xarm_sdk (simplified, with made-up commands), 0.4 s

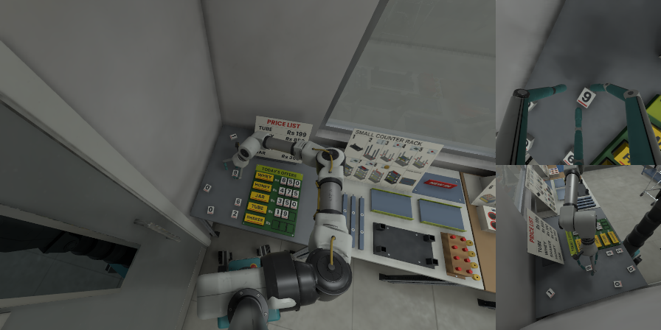R 584 12 40, 10 31 -95, -30 -90 -33, 56, tips 0 -34 200, 30 17 200, -30 18 200. Base. Camera 45 -14 1153, 45 -5 -89, -12 -99 0
arm.set_servo_cartesian([583.8, 11.8, 39.6, -161.0, 0.1, -18.7])
arm.set_gripper_position(273)
arm.move_thumb(0.0, -34.4, 199.7)
arm.move_index(30.0, 17.1, 199.9)
arm.move_middle(-29.6, 17.5, 199.8)
base.move(0.0, 0.0, 0.0)

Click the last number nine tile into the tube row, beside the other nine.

arm.set_servo_cartesian([583.0, 11.5, 32.7, -161.0, 0.2, -18.8])
arm.move_thumb(0.0, -34.1, 199.7)
arm.move_index(30.1, 17.1, 199.8)
arm.move_middle(-29.4, 17.4, 199.8)
base.move(0.0, 0.1, 0.0)
